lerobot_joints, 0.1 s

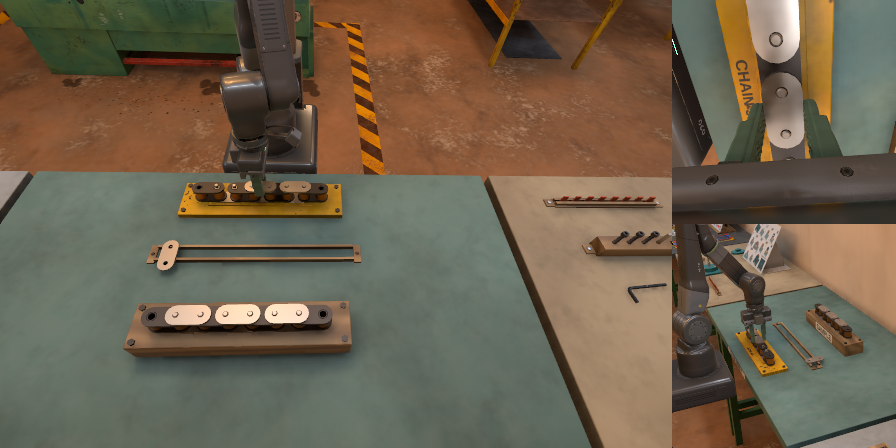R joints -16 14 128 0 38 -74, 308 4 63, 0 0 -100, 100 1 0, 32. Torso joints 441. Base. Camera 837 140 626, -60 5 -80, 2 100 5
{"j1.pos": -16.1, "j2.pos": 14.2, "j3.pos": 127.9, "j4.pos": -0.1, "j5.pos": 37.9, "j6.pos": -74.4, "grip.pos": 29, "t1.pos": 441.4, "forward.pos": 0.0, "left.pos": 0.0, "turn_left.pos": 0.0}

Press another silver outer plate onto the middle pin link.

{"j1.pos": -16.1, "j2.pos": 14.3, "j3.pos": 127.9, "j4.pos": -0.1, "j5.pos": 37.9, "j6.pos": -74.4, "grip.pos": 41, "t1.pos": 441.4, "forward.pos": -0.1, "left.pos": -0.1, "turn_left.pos": 0.0}
